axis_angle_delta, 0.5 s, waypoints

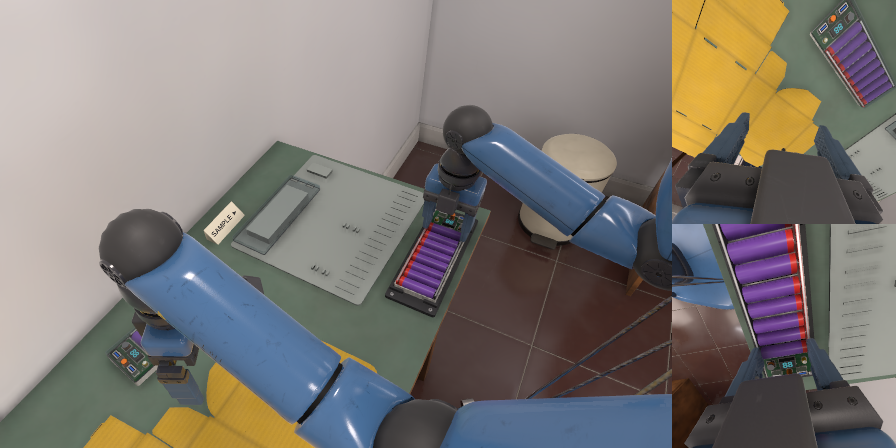R 324 -324 40, 1 0 -100, 99 -13 1, 63. L 571 110 148, 0 0 -100, 33 -94 0, 94. Camera 286 310 717, 26 -62 -74, -93 -35 -3

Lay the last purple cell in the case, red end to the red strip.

right position: 0.0 0.0 -0.1; gripper: 7.8
left position: 0.0 0.0 0.0
